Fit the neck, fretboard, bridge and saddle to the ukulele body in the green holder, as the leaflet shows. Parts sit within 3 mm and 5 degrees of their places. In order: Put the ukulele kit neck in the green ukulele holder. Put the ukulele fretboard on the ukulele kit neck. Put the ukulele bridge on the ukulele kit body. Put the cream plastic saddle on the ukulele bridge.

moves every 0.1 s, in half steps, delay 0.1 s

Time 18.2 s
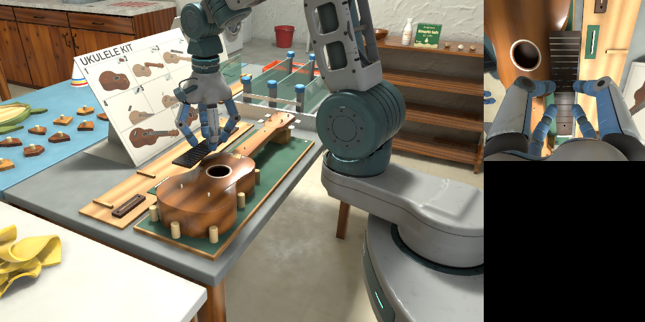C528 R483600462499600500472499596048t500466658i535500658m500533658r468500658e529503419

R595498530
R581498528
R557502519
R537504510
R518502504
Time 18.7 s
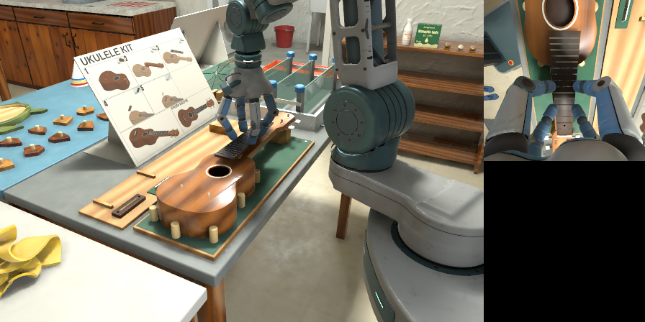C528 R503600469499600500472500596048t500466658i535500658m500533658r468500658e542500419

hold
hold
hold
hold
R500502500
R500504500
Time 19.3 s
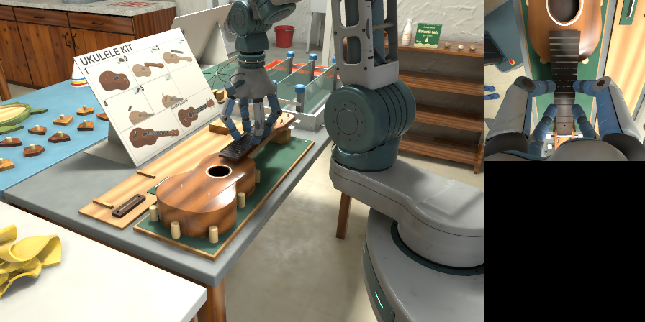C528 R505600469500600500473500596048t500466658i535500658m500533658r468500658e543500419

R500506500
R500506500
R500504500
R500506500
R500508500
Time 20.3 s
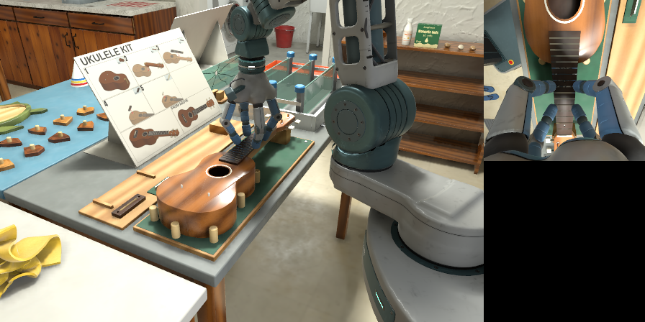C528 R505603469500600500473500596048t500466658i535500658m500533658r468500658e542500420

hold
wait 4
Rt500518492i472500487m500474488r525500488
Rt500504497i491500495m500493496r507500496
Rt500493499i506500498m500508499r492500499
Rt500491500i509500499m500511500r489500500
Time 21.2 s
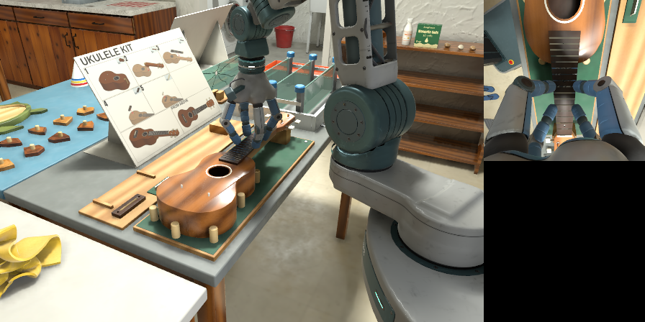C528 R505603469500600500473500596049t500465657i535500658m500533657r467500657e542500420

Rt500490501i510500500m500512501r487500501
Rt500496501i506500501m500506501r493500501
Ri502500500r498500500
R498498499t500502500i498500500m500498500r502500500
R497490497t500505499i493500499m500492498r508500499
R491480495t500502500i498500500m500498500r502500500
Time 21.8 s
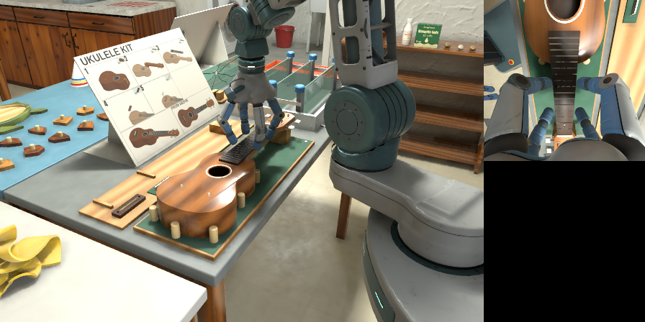C528 R505603469500600500473500596068t500457658i544500657m500543658r456500657e542500420

R472482482
R448492466
R424500449
R411502440
R405502436
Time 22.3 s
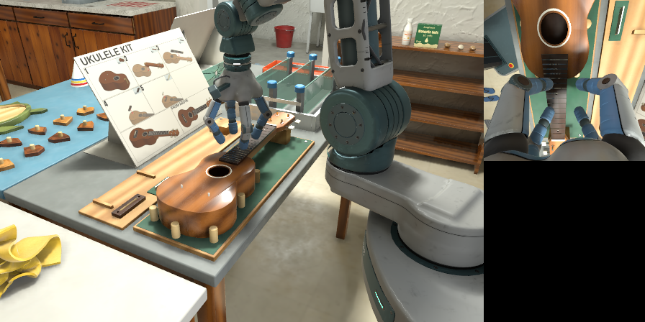C528 R495600463500600500473500596063t500459658i541500657m500541658r459500657e538500416

R404502436
R404502436
R404502436
R404504436
R404506436
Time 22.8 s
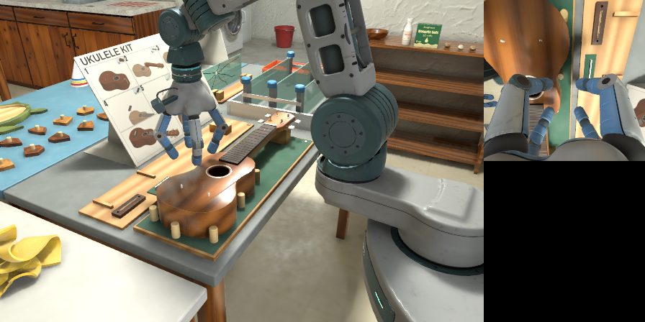C528 R469601446500600500473500596063t500459658i541500657m500541658r459500657e523503411

R405510436
R407512437
R411516440
R419522447
R443528462
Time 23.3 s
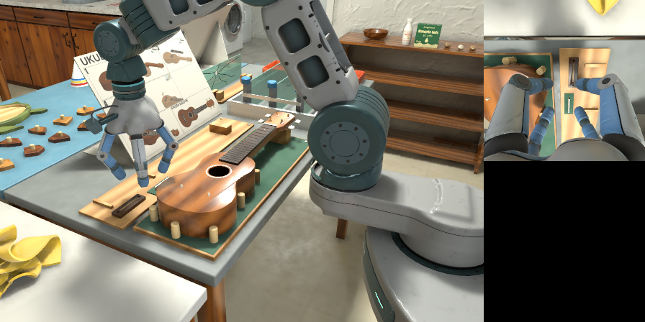C528 R445603429501600500473500596063t500459658i541500657m500541658r459500657e506509405

R469528479
R487518494
hold
hold
R502500501
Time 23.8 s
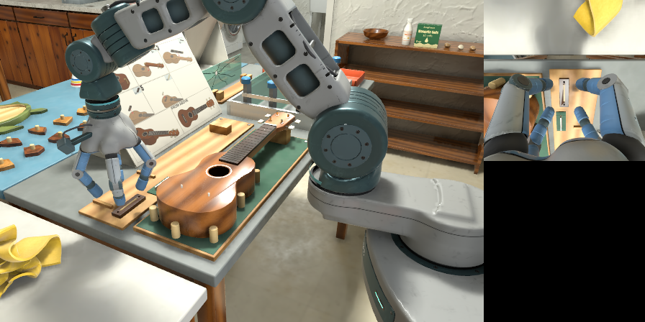C528 R436609423500600500473500596063t500459658i541500657m500541658r459500657e499514403

hold
R500506500t500505500i496500500m500494500r505500500
R500518500
R500532500t500505500i496500500
R502540501t500505500i496500500m500495500r505500500
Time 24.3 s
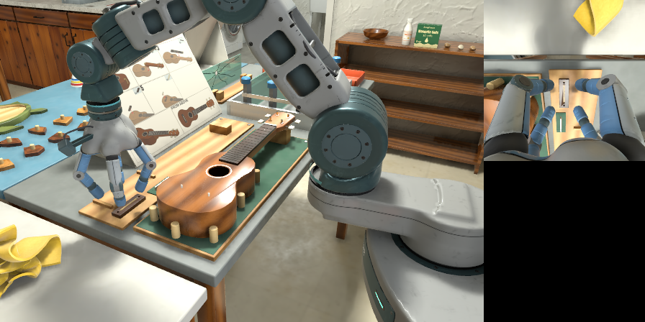C528 R436610423500600500473500596056t500462658i539500657m500537658r462500657e498514403

R502538501t500504500i496500500r505500500
R500528500i496500500
R500516500t500502499i498500500m500497499
R500506500t500501500i498500500m500499500
hold
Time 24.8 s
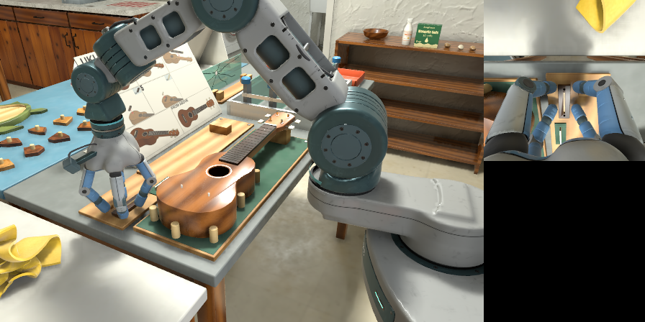C528 R436619423500600500473500596045t500468657i534500657m500532658r468500657e496517404

hold
R500500500t500505500i496500500m500495500r504500500
hold
Rt500505500i496500500m500495500r504500500
Rt500505500i496500500m500495500r504500500
Rt500505500i496500500m500495500r504500500
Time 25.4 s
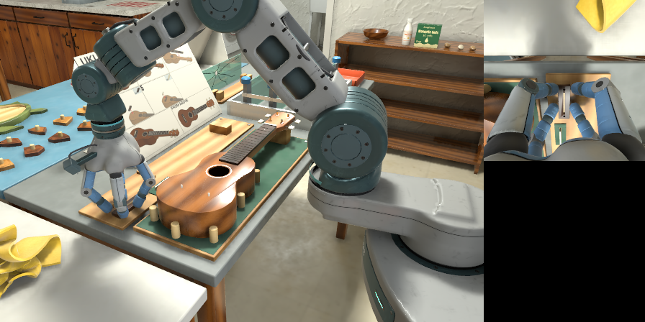C528 R436619423500600500473500596035t500473657i529500657m500527658r472500657e496517404

Rt500505500i496500500m500495500r504500500
Rt500505500i496500500m500495500r504500500
Rt500505500i496500500m500495500r504500500
Rt500506500i496500501m500494500r505500501
Rt500501499i501500500m500494499r505500500
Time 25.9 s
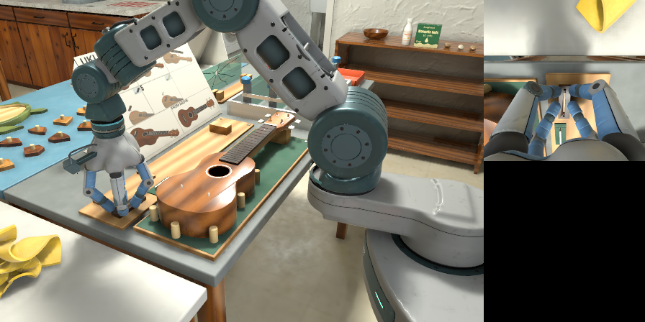C528 R436618423500600500473500596023t500479658i524500657m500522658r477500657e496517404

Rt500505498i496500498m500493497r504500498
Rt500512494i485500493m500483491r514500492
Rt500518491i476500487m500474485r524500486
Rt500520489i473500485m500471482r527500484
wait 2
R500486500500496500500
R503466499500486500500
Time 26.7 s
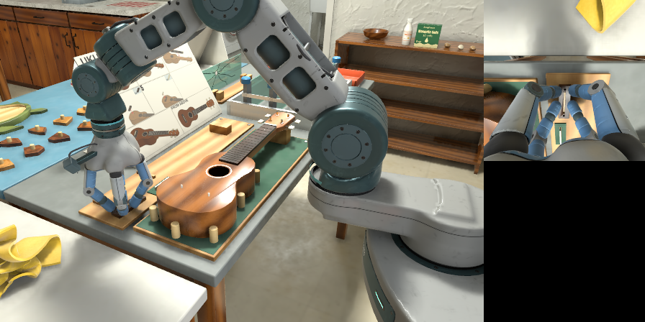C528 R436618423500600500472500596022t500480658i524500657m500521659r478500658e496517404

R511444498500468500500
R525432496501450498500
R541436493501438498500
R553448488500432500500
R561464487498428499500
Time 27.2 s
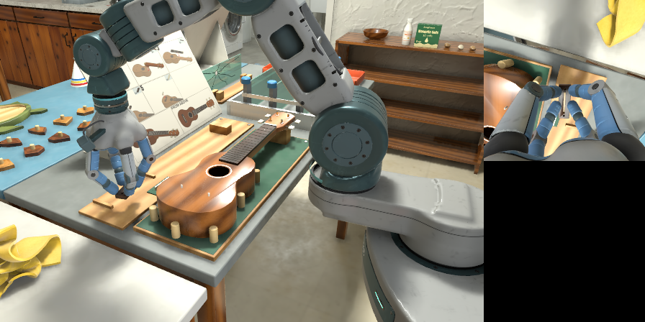C528 R441605422500600500442499582022t500480658i524500657m500521659r478500658e504510403

R566478486499428497500e564472505
R568488485501428498500
R572494486501428498500
R573498485499428497500
R575498485499430497500
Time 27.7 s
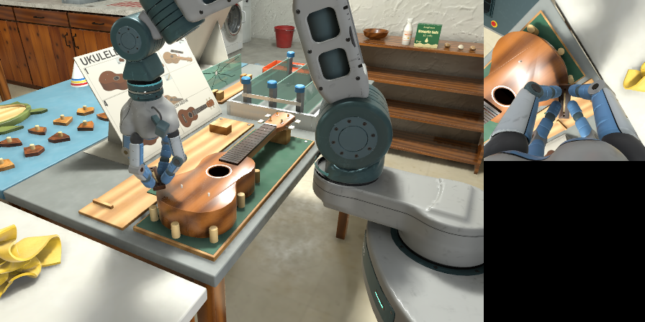C528 R459599419499600501404499529022t500480658i524500657m500521659r478500658e522502402

R575498485498436499500
R570498486498446499500
R554502489499462497500
R534504493501478498500
R516504495501490498500
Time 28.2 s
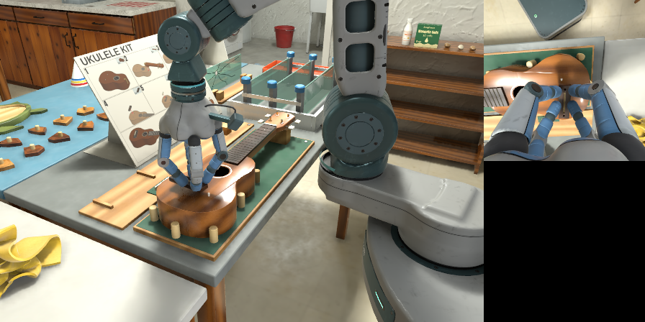C528 R477599415499600500403499477022t500480658i524500657m500521659r478500658e539499402

hold
hold
hold
hold
R499500502500498500500
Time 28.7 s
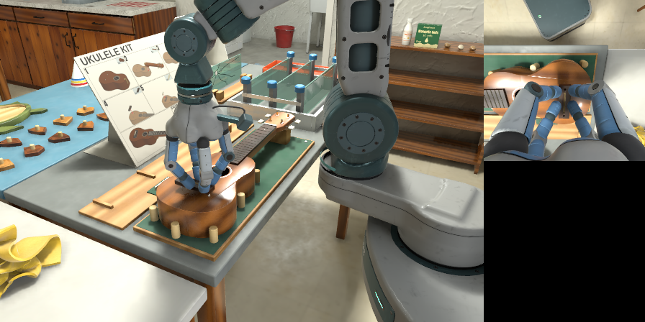C528 R479599415500600500404500473022t500480658i524500657m500521659r478500658e540499402

R501502503500494500500
R502502501500494500500
R500504500
R500506500
R500506500
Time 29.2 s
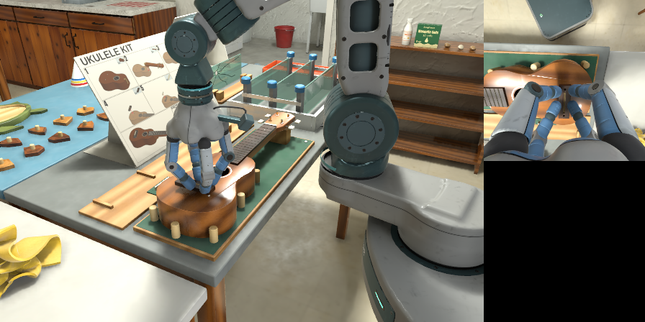C528 R479600415500600500405500469022t500480658i524500657m500521659r478500658e540499403

R500506500
R500508500
R500510500
R500510500
R500508500
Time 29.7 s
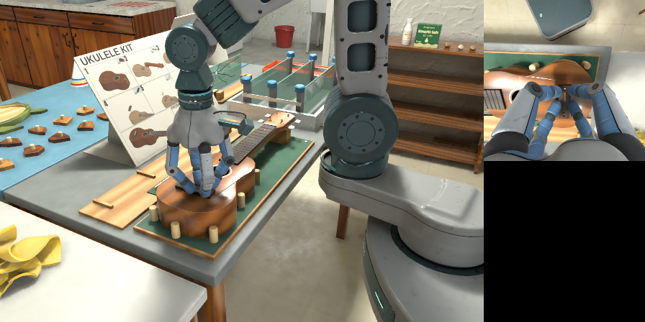C528 R479602415500600500405500469022t500480658i524500657m500521659r478500658e539499403

R500500500
hold
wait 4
Rm500471483
Rt500512493i481500490m500480488r518500489
Rt500499497i496500496m500497495r503500496
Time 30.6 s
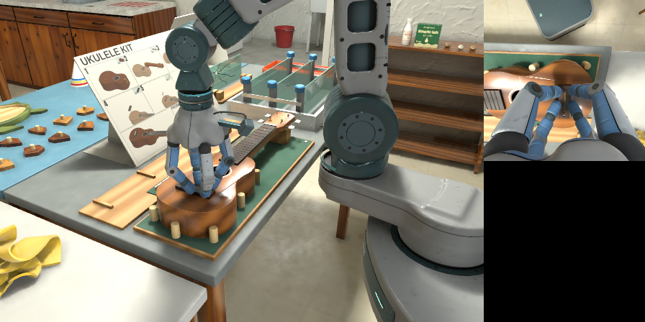C528 R479602415500600500405500469022t500480658i524500657m500521658r478500658e539499403

Rt500489500i507500500m500509499r491500500
Rt500487501i509500501m500511500r489500501
Rt500489501i510500501m500512501r489500501
Rt500496500i505500501m500506501r495500501
Rm500501500r499500500
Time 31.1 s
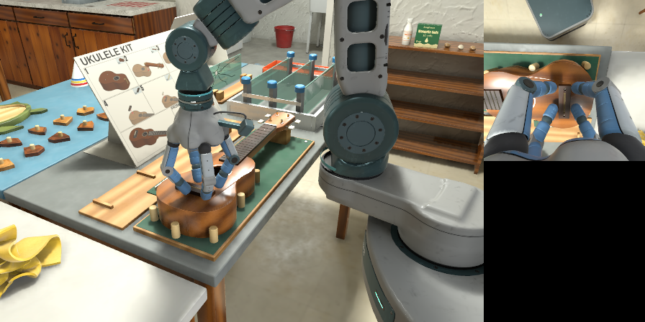C528 R479602415500600500405500469046t500467658i532500657m500532657r468500657e539499403

R499498502t500496500i505500500m500504500r495500500
R497488503499498502500
R493480508499496502500m500504500r496500500
R478486526498486499500
R462496548499476497500
R445504570497462497500
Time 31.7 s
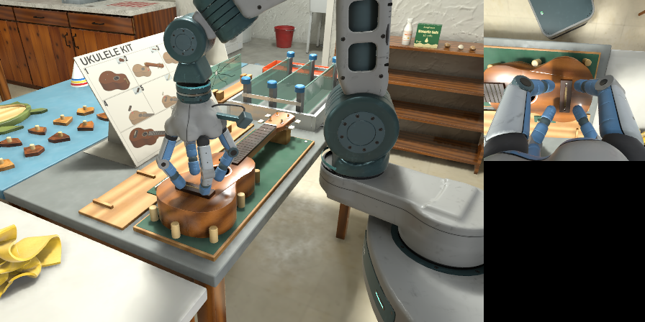C528 R477599417500600500406499465054t500463657i537500657m500537658r463500657e538499404

R435506579496448499500
R431510586496440499500
R431514586497440497500
R437524580497446497500
R445534568498456499500
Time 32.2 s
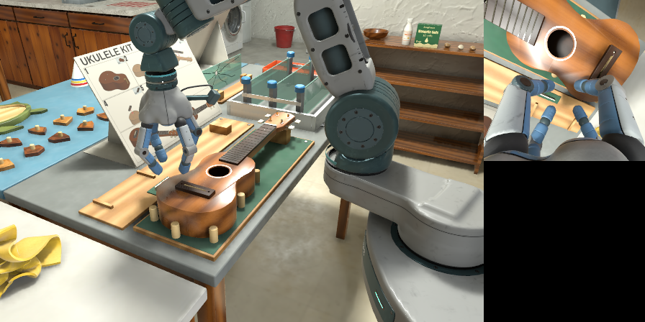C528 R460601438504600496431500427055t500463657i537500657m500537658r463500657e519507416

R464538543500470500500
R485534520502484501500
R494520504502494501500
hold
hold
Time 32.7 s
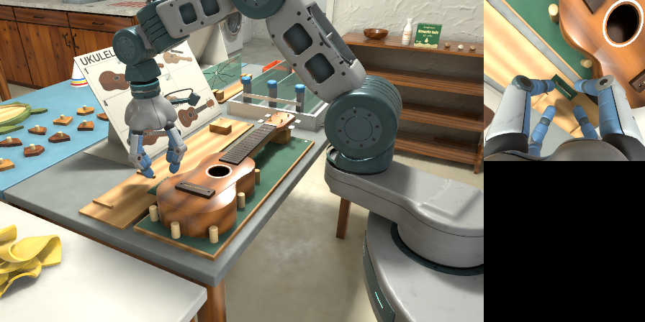C528 R453609448507600496451500413055t500463657i537500657m500537658r463500657e509516423

hold
R501512498
R503524499
R502534501
R500536500
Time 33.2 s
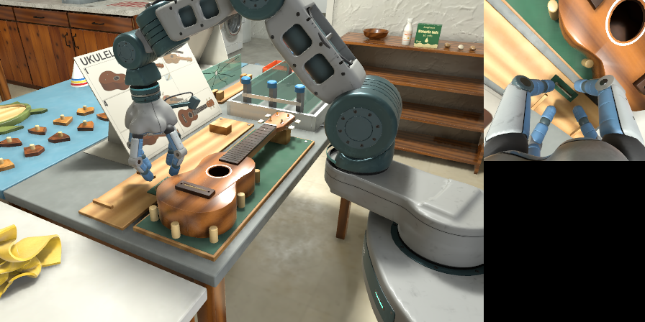C528 R452612447506600497451500413055t500463657i537500657m500537658r463500657e508516423

R500528500
R500518500
R500508500
hold
hold
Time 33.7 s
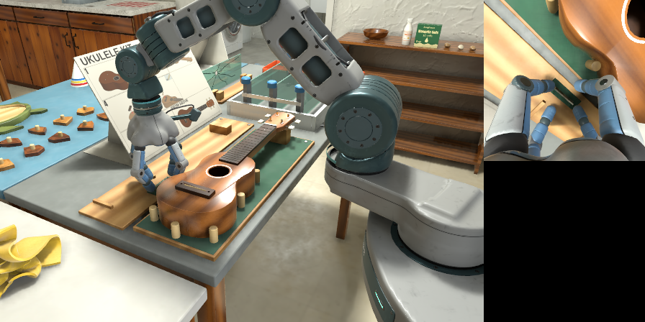C528 R452618448506600497451500413055t500463657i537500657m500537658r463500657e506518424

Rt500506500i494500500m500494500r506500500
Rt500511500i488500500m500488500r512500500
Rt500502499i497500499m500497499r503500499
Rt500505498i492500497m500491497r509500497
hold
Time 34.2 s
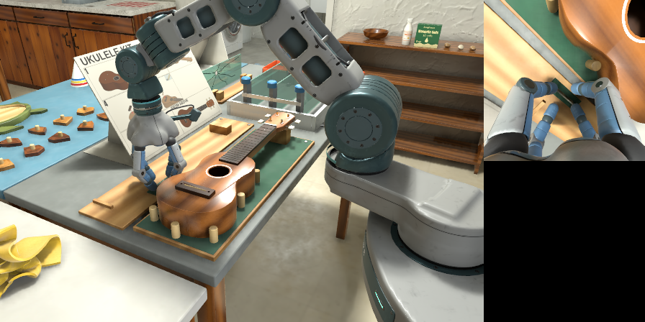C528 R452618448506600497451500413043t500469657i530500657m500531657r470500657e506518424

Rt500505499i494500498
Ri496500499m500495499r504500499
Rt500503499i496500499m500496499r504500499
Rt500503499i495500499m500495498r504500499
Rt500504499i495500499m500494498r504500499
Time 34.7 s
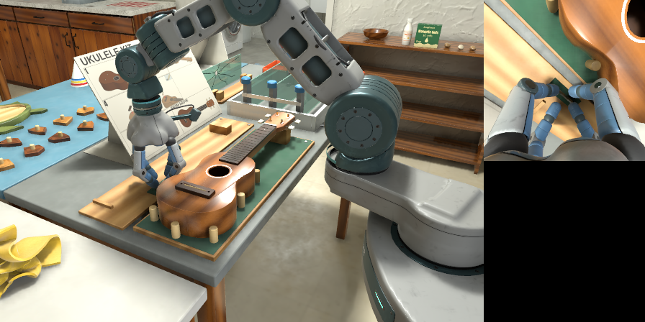C528 R452618447506600497451500413031t500474655i523500654m500524655r478500654e506518424

R500492500499502502500i496500498m500493497r504500498
R500476500499508502500t500505498i496500498m500491496r504500498
R503456497500522500500t500506498r504500498
R508440488500540500500
R516434478500556500500
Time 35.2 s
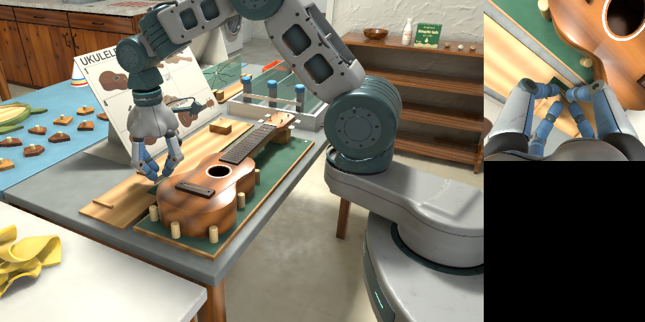C528 R453612447505600496441500419030t500474656i517500652m500524655r483500652e508516423

R525438469500566500500
R531452460498570499500
R534464455499572497500
R536474451499570497500
R538482450498570499500
